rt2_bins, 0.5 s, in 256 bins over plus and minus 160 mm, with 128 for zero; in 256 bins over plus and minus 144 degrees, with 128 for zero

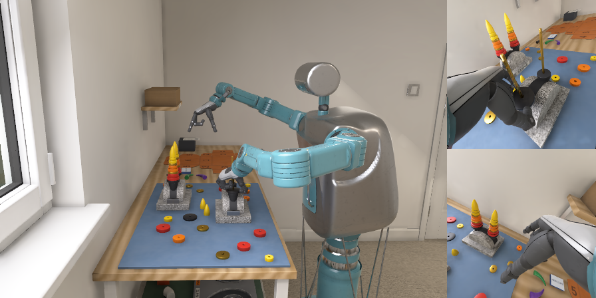R 569 -298 288, 0 37 -93, 100 1 0, 72, tips 15 -12 123, 16 105 124, 6 44 75. L 441 45 116, -21 -37 -91, -88 48 1, 31, tips 16 -15 109, 16 -78 109, 6 -45 63. Base. Camera 514 1286 573, -3 -97 -23, -100 2 1

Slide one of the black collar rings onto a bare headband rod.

0 115 169 107 129 128 133 133 128 142 126 128 112 124 128 128 128 129 130 129 128 128 128 165 127 134 131 127 122 132 128 128 128 128 128 128
